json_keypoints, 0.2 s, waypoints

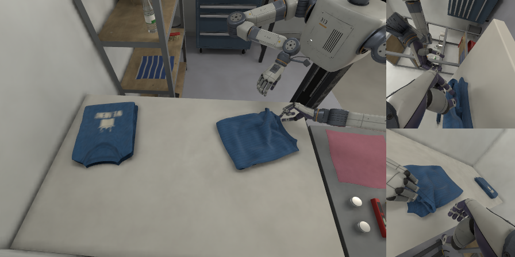R 395 2 897, 3 8 -100, 98 18 5, 47, tips 15 16 124, 21 78 126, 4 78 125, -12 78 121, -28 80 109. L 408 151 846, 64 -30 -71, 10 95 -30, 0, tips 15 -35 124, 16 -58 126, 6 -44 74, -10 -40 66, -21 -39 60. Base. Camera 1064 439 1641, -24 -48 -84, -88 48 -2
{"right": {"points": [390.5, -6.8, 1016.2, 361.8, -3.7, 895.0, 427.5, 8.5, 898.2], "thumb": [14.7, 15.9, 124.2], "index": [21.0, 77.9, 125.6], "middle": [4.0, 77.6, 125.2], "ring": [-12.4, 78.3, 121.5], "little": [-27.7, 80.0, 109.0]}, "left": {"points": [332.1, 186.3, 931.3, 409.5, 160.3, 842.7, 407.4, 141.1, 848.9], "thumb": [14.8, -35.3, 123.9], "index": [15.8, -57.6, 125.7], "middle": [6.3, -43.6, 74.2], "ring": [-9.8, -40.0, 66.2], "little": [-21.4, -38.9, 59.8]}, "base": [0.0, 0.0, 0.000]}

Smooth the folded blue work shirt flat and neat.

{"right": {"points": [388.5, -6.1, 1015.9, 361.0, -3.0, 894.5, 426.5, 8.5, 898.2], "thumb": [14.9, 16.2, 124.9], "middle": [4.0, 77.7, 125.2], "little": [-26.9, 80.0, 108.8]}, "left": {"points": [346.7, 186.3, 925.1, 422.8, 152.3, 838.2, 420.1, 133.5, 845.6], "thumb": [16.2, -44.7, 120.8], "index": [17.9, -46.1, 121.8], "middle": [6.1, -43.6, 71.4], "ring": [-9.8, -40.0, 62.8], "little": [-20.9, -38.9, 57.0]}, "base": [-0.5, 0.4, 0.000]}
